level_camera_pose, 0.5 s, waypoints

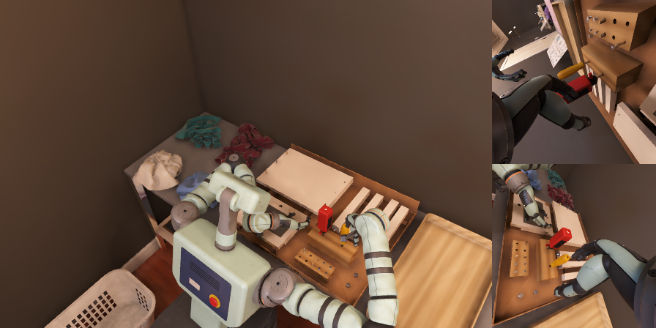R 249 1072 756, 0 100 0, -8 0 100, 64, tips 13 2 105, 17 76 105, 4 82 105. L 96 1193 931, 53 41 74, -82 2 57, 46, tips 13 -11 105, 18 -69 106, 3 -69 105. Base. Camera 1373, -6 69 72, 100 9 0
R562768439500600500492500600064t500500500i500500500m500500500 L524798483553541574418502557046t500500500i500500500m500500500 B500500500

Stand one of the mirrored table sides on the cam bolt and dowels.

R562769439500600499493501600048t500508500i501490500m500491500 L517802492505569572403487519042t499499500i500502500m500502500
